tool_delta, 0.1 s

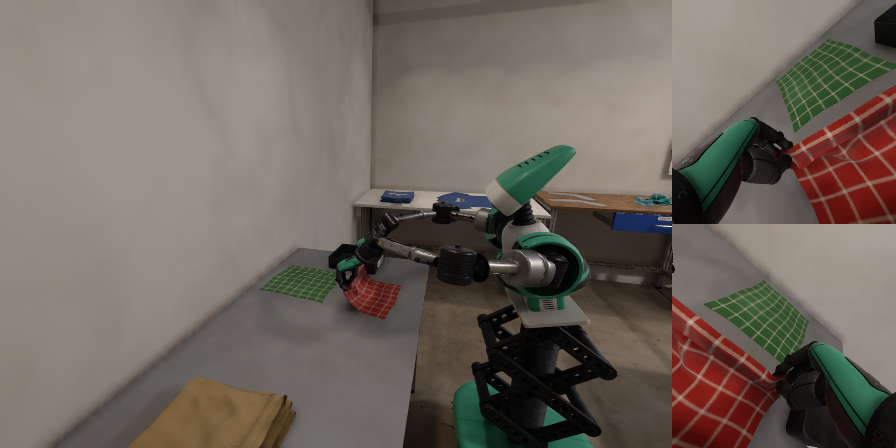R 114 585 1359, -2 100 0, -95 -2 30, 0, tips 16 46 122, 27 55 126, 4 53 125, -12 49 122, -27 50 109. L 36 584 1142, -2 100 0, 95 2 -32, 0, tips 17 -48 121, 29 -55 126, 3 -52 125, -12 -47 122, -28 -50 109. Base. Camera 681, 0 29 96, 100 1 0

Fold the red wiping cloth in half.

R499499500502500507500t503524487i493482492m501492496r500500500l500500501 L502490500499500507500t502478488i491517492m501507496r500500500l500500500 B500500500
